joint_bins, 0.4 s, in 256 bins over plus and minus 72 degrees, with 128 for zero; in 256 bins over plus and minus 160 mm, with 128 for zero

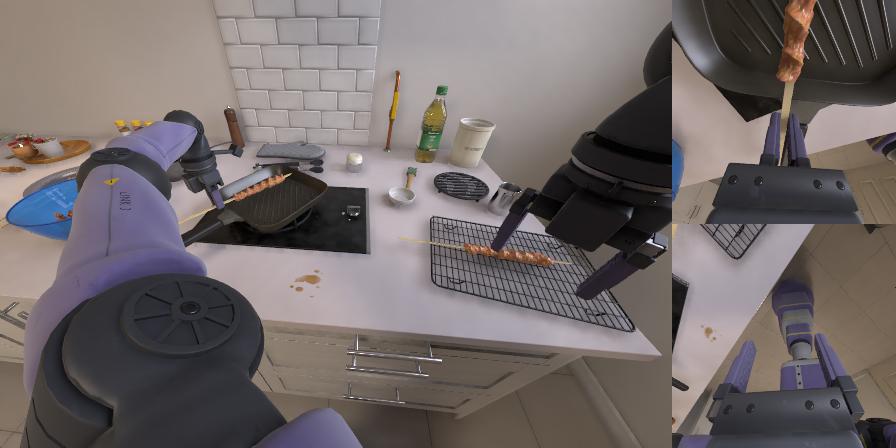R joints 119 4 -89 72 -67 100 -109, 353 49 240, 0 0 -100, 0 -100 0, 68. L joints 57 95 -59 39 98 -87 -43, 155 606 100, 2 1 -100, 22 -98 0, 8. Torso joints 398. Camera 92 70 422, 48 58 -66, 77 -64 0

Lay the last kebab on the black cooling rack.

128 128 128 127 128 128 128 255 145 145 124 179 129 125 153 20 127
